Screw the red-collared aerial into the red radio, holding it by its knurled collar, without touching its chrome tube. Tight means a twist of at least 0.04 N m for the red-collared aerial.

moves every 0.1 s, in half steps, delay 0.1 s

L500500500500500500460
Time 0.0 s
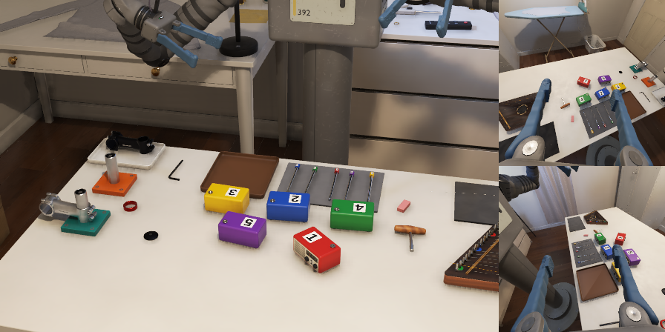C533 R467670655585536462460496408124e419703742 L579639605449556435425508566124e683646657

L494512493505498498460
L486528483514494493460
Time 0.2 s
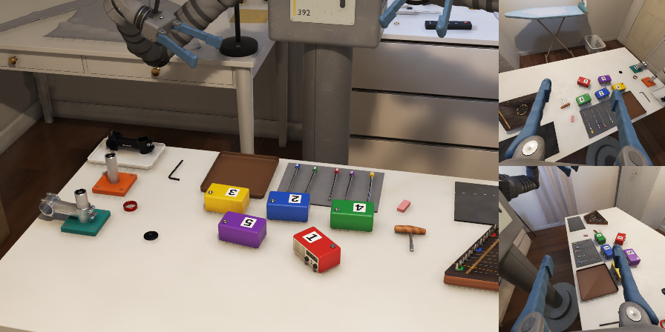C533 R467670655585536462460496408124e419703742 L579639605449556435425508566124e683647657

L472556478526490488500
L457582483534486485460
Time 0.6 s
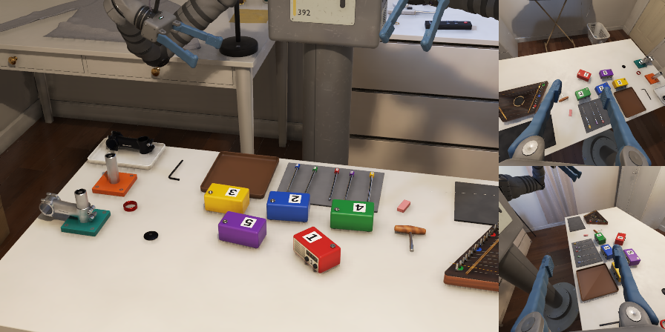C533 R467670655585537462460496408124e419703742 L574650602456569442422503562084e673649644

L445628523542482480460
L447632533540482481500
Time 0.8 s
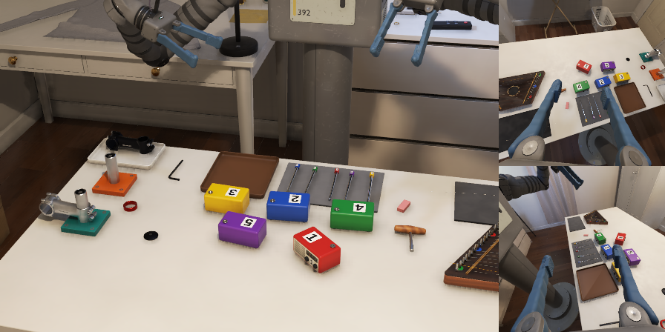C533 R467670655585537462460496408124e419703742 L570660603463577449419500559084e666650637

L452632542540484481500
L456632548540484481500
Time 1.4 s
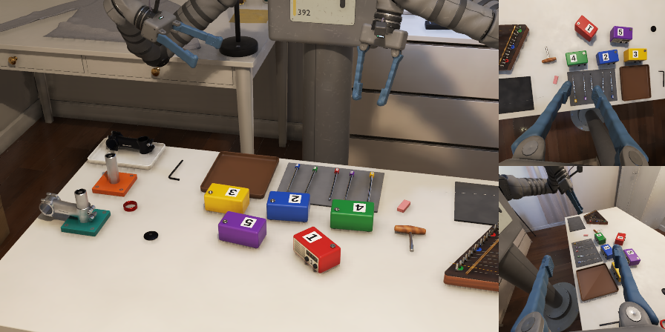C533 R467670655585537462460496408124e419703742 L560690614481594473411496546033e650658626

L464634549542482480500
L463632547544482481500e435546479
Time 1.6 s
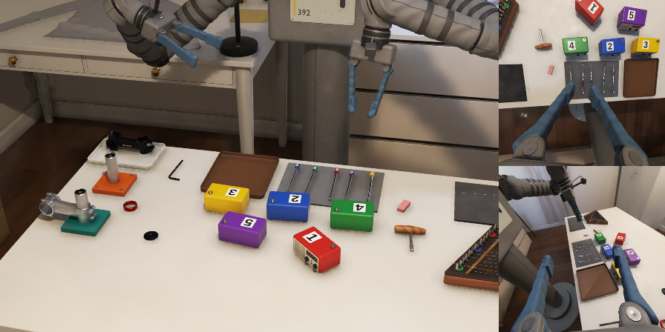C533 R467670655585537462460496408124e419703742 L557698616486597480410496543029e647660625

L464632545544482481500
L464630540544482481500
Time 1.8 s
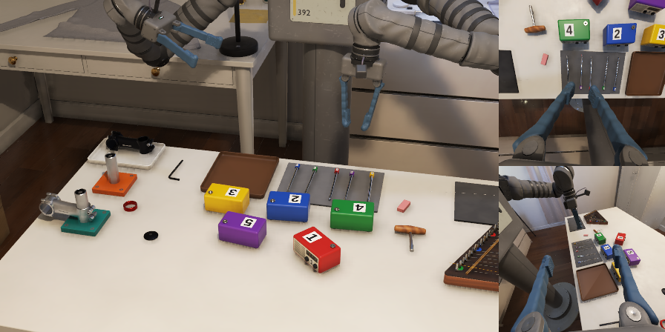C533 R467670655585537462460496408124e419703742 L554711621494600494407496536029e639665622

L466630540544482481500
L467630538544482481500
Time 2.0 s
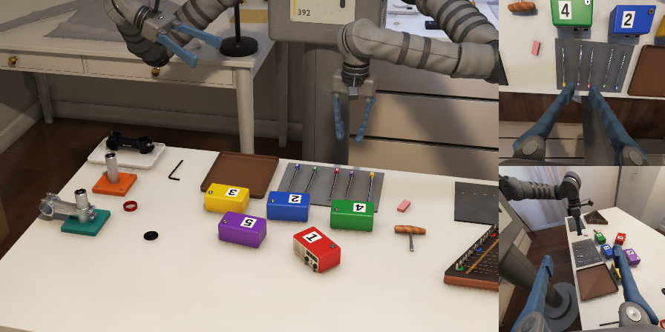C533 R467670655585537462460496408124e419703742 L552718623498600503406497533029e637667622

L471624535536486484500
L477610531525490489500
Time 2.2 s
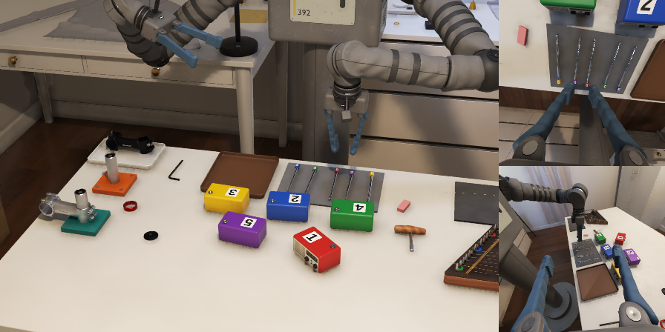C533 R467670655585537462460496408124e419703742 L549731626504598518404499527029e629676622

L485590524513494495500
L492566518
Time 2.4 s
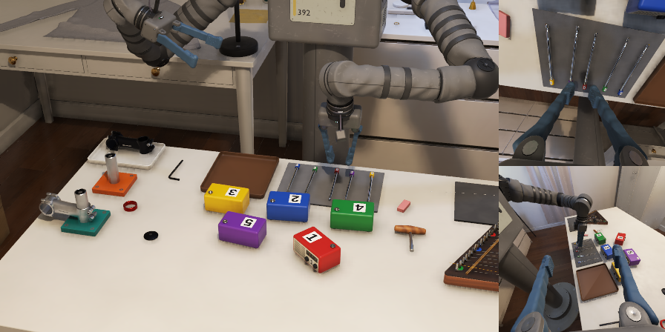C533 R467670655585537462460496408124e419703742 L547739629506597523403500525029e626680623

L495544511
hold
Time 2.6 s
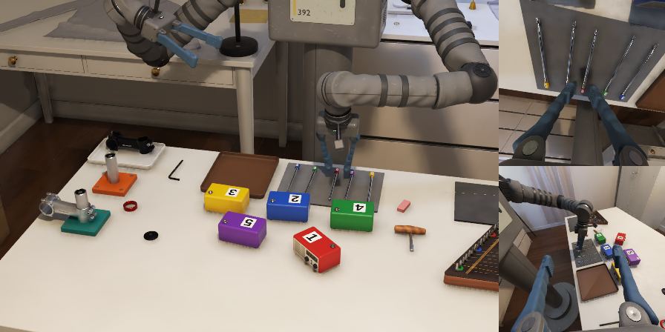C533 R467670655585536462460496408124e419703742 L547743630506597524403500524029e626682624

L499510502500500500500
hold
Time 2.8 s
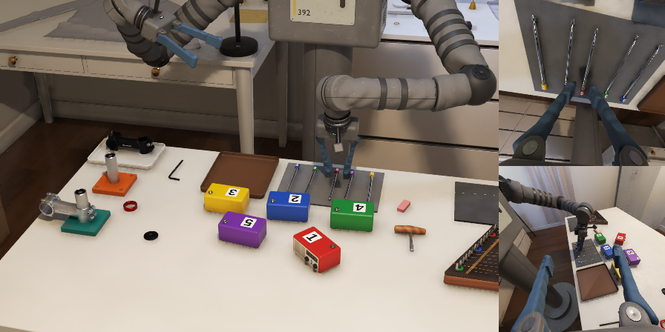C533 R467670655585536462460496408124e419703742 L547744630506597524403500524029e626683624

hold
hold
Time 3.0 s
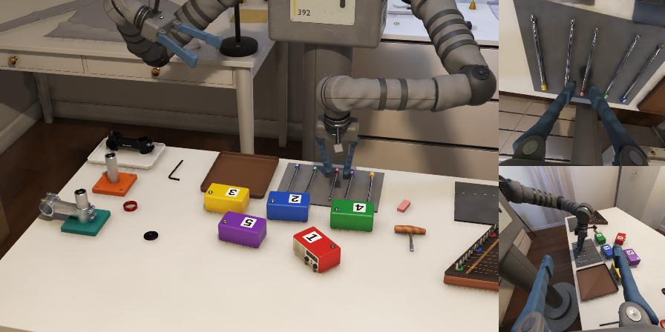C533 R467670655585536462460496408124e419703742 L547744630506597524403500524029e626683624

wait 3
L499502502500500500489
L499504506
L500508509
L500508513
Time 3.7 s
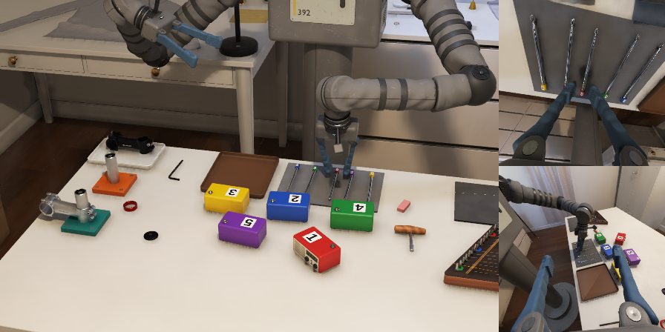C533 R467670655585536462460496408124e419703742 L547744630506597524403500524019e626683625

L500510513
L500510513
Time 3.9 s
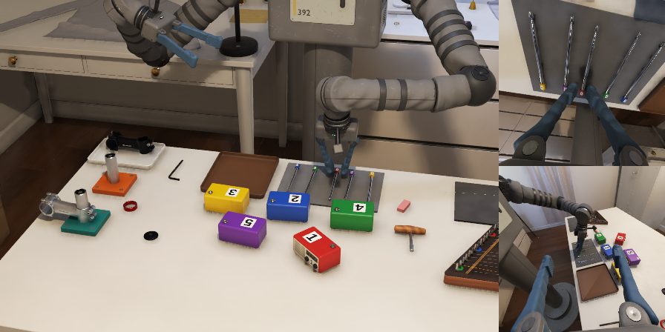C533 R467670655585536462460496408124e419703742 L547745631506597524403500524018e626684625

L501510512
L500508509
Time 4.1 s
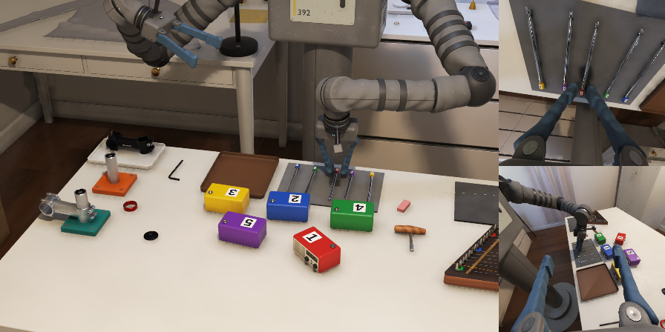C533 R467670655585536462460496408124e419703742 L547746632506597524403500524018e626684625

L501508507
L499506506
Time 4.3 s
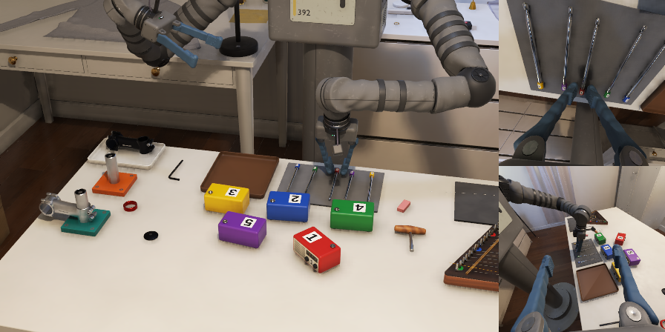C533 R467670655585536462460496408124e419703742 L547747633506597524403500524018e626685626

L499506506
L500506504
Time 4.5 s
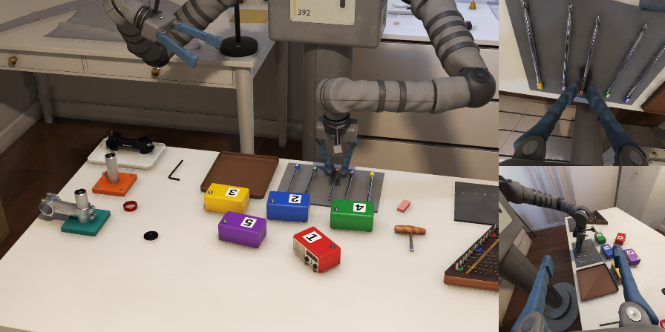C533 R467670655585536462460496408124e419703742 L547747634506597524403500524018e626685626

L502506505
L502506505
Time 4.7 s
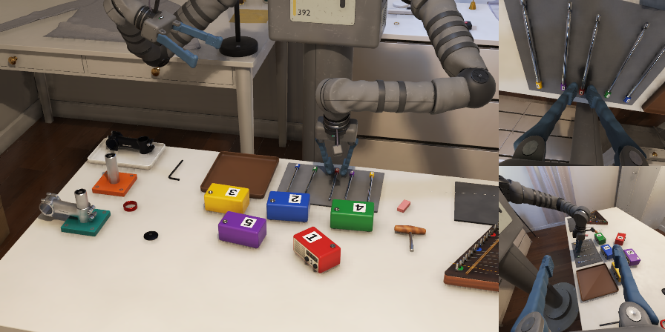C533 R467670655585536462460496408124e419703742 L547748634506597524403500524018e626686626

L502506505
L499506506
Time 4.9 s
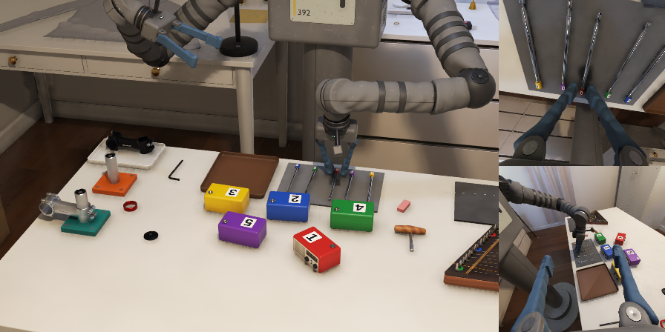C533 R467670655585536462460496408124e419703742 L547748634506597524403500524018e626686626

L499506506
hold
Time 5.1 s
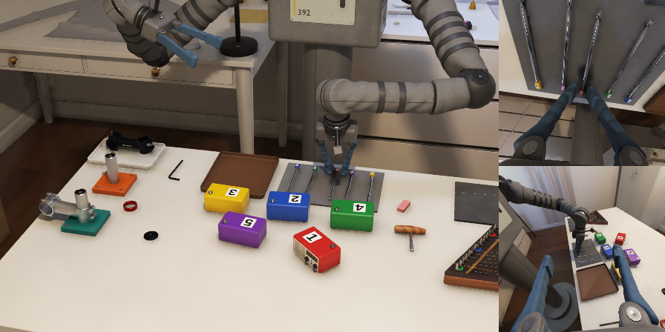C533 R467670655585536462460496408124e419703742 L547748635506597524403500524018e626686626

L500504504
L502504505
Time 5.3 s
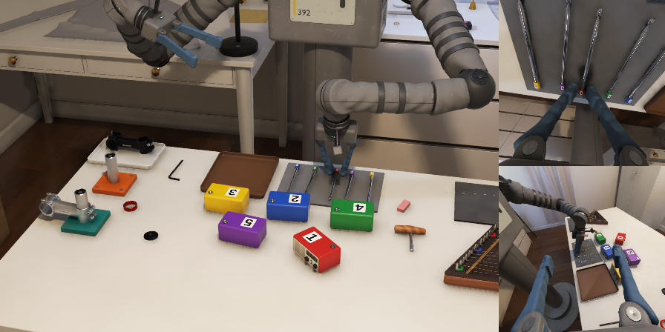C533 R467670655585536462460496408124e419703742 L547749635506597524403500524018e626687626

L501506507
L500500500
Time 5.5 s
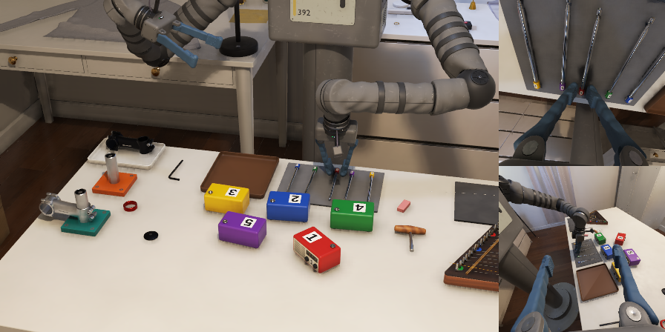C533 R467670655585536462460496408124e419703742 L547749635506597524403500524018e626687627

hold
hold
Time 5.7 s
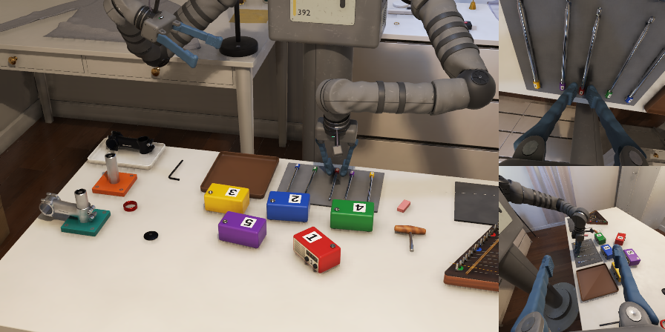C533 R467670655585536462460496408124e419703742 L547749635506597523403500524018e626687627

hold
hold
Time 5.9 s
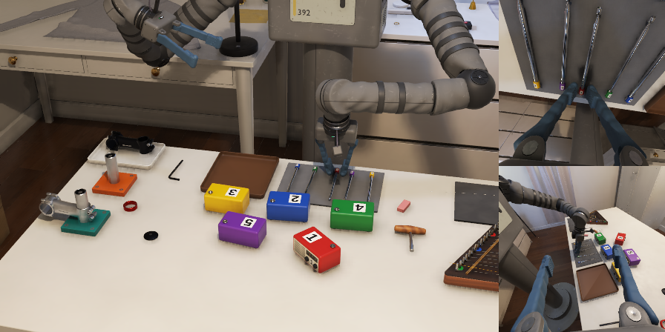C533 R467670655585536462460496408124e419703742 L547749635506597524403500524018e626687626

hold
L501502498
hold
hold
L500502500500500500491
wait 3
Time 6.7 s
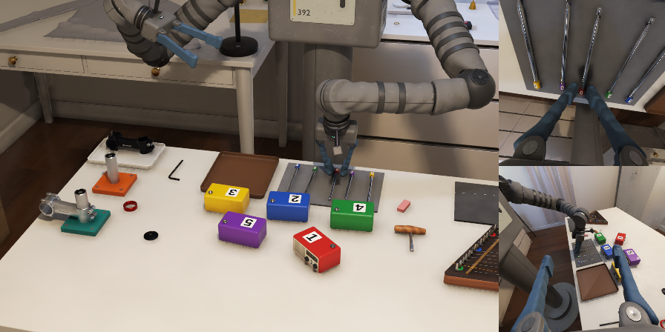C533 R467670655585536462460496408124e419703742 L547749635506597524403500524018e626687626

hold
hold
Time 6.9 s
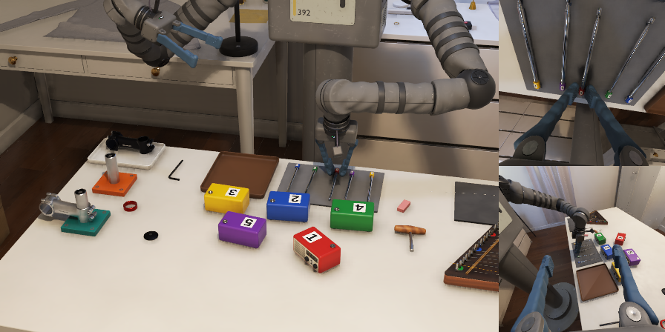C533 R467670655585536462460496408124e419703742 L547749635506597524403500524011e626687626

L500502500500500500497
hold
